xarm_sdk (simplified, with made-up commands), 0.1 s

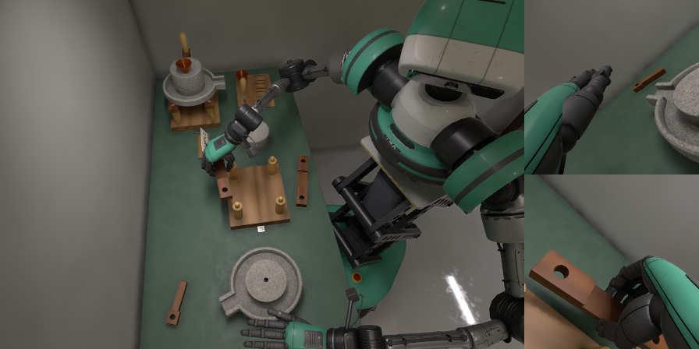R 524 -250 149, 1 0 -100, 99 -16 1, 30, tips 15 25 124, 21 70 125, 4 70 125, -12 69 122, -27 68 110. L 570 250 119, 40 -24 -89, -75 46 -46, 29, tips 55 -104 74, 27 -143 97, 5 -153 102, -18 -145 98, -40 -123 85. Base. Camera 653 324 976, -24 -50 -83, -90 44 0
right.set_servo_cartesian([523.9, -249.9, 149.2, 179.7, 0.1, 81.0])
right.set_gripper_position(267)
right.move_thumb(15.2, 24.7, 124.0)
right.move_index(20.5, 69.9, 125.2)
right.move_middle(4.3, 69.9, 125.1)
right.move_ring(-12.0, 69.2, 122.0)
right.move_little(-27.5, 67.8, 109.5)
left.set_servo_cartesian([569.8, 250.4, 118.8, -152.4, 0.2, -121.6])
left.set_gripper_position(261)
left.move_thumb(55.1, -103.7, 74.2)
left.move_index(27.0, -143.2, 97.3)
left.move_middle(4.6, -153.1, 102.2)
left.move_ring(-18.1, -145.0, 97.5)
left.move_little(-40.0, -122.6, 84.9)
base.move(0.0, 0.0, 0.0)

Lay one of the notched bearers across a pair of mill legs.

right.set_servo_cartesian([501.4, -219.0, 151.5, 180.4, -0.2, 79.8])
right.set_gripper_position(137)
right.move_thumb(15.2, 53.7, 114.0)
right.move_index(20.4, 53.4, 120.7)
right.move_middle(4.0, 61.5, 122.3)
right.move_ring(-11.6, 63.6, 120.7)
right.move_little(-27.5, 68.4, 109.5)
left.set_servo_cartesian([569.9, 250.4, 118.7, -152.4, 0.2, -121.4])
left.set_gripper_position(263)
left.move_thumb(55.7, -103.6, 74.6)
left.move_index(27.0, -143.3, 97.2)
left.move_middle(4.4, -152.8, 102.2)
